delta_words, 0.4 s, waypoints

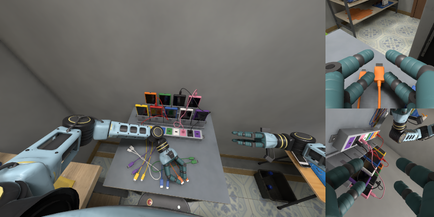R 350 471 238, -96 21 21, -29 -78 -55, 42, tips 19 -29 131, 19 29 132, -19 29 131, -19 -29 131. L 75 566 93, 51 39 -77, -84 3 -55, 14, tips 19 15 131, 19 -15 131, -19 -14 132, -19 13 132. Base. Camera 619, 0 75 67, 100 0 0

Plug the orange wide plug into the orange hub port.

R right 0 tipaway 0 close 1t500500500i500500500m500501500r500500500 L left 29 up 44 away 47 tipaway 31 cw 4 tipleft 3 close 1t500500500i500500500m496509497r499490497 B500500500
